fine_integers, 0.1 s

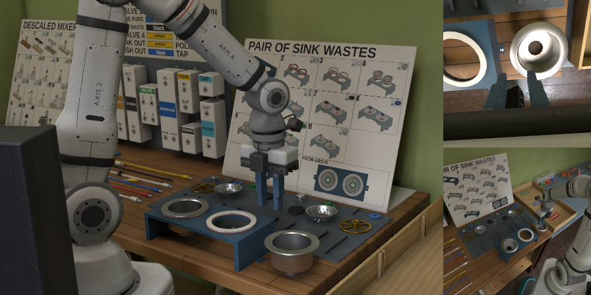R 297 -285 146, 0 0 -100, -40 -92 0, 28. Camera -828 -525 618, 92 27 -29, 27 -96 -5
29745,-28534,14642,30746,-6398,80,2764

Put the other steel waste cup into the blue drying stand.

29890,-28530,14226,30736,-6398,80,2764
